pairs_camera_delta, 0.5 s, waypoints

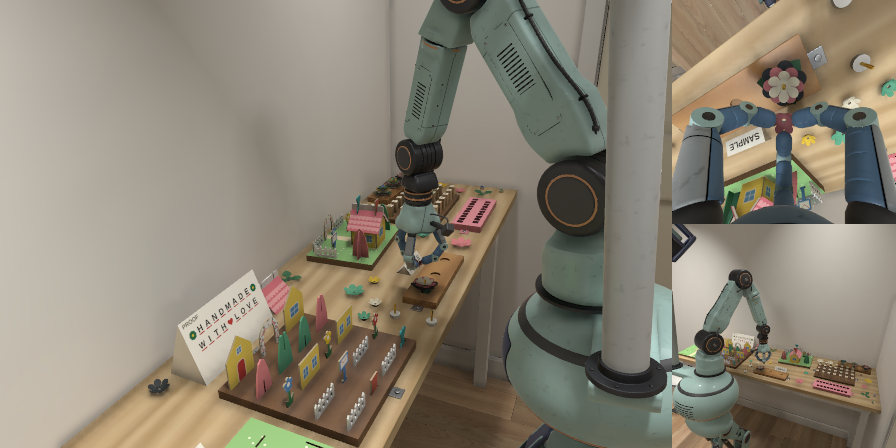R 180 90 1151, 5 92 39, -100 7 -4, 19, tips 0 -18 132, 15 9 132, -15 9 132. Base. Camera 616, -5 -92 -39

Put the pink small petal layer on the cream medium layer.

position x=+15 y=+19 z=-14 rotation rx=+0.1 ry=+0.9 rz=+0.4 grip=-3 thumb thumb_x=+0 thumb_y=+1 thumb_z=-1 index index_x=-2 index_y=-1 index_z=-1 middle middle_x=+2 middle_y=-1 middle_z=-1
